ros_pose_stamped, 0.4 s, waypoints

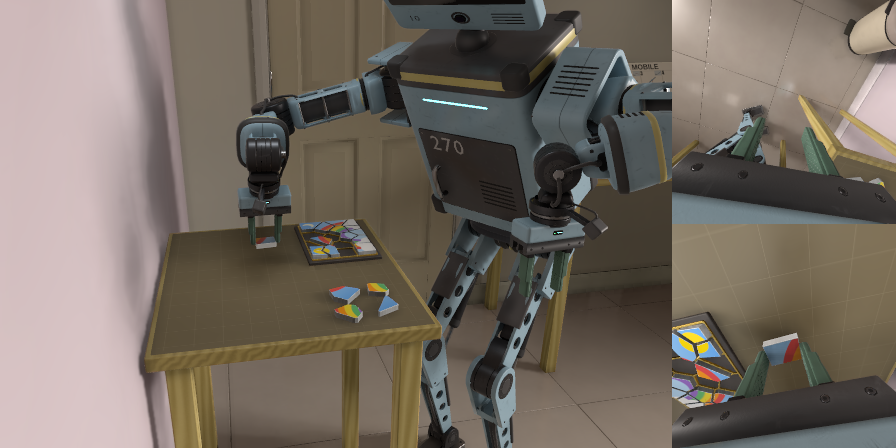R 503 -248 54, -10 -20 -97, 88 -48 1, 44. L 340 338 94, 0 0 -100, 91 -41 0, 52. Base. Camera 1185 766 542, -62 -70 -35, -75 66 -1
right_pose: {position: {x: 0.5030, y: -0.2476, z: 0.0535}, orientation: {x: 0.854, y: 0.507, z: -0.097, w: 0.061}}
right_gripper: {position: 0.0441}
left_pose: {position: {x: 0.3399, y: 0.3380, z: 0.0937}, orientation: {x: 0.840, y: 0.542, z: 0.001, w: 0.000}}
left_gripper: {position: 0.0520}
base: {forward: 0.0000, left: 0.0000, turn_left: 0.000}

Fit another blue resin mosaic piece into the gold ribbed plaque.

right_pose: {position: {x: 0.4350, y: -0.1931, z: 0.0535}, orientation: {x: 0.982, y: 0.148, z: -0.112, w: 0.017}}
right_gripper: {position: 0.0391}
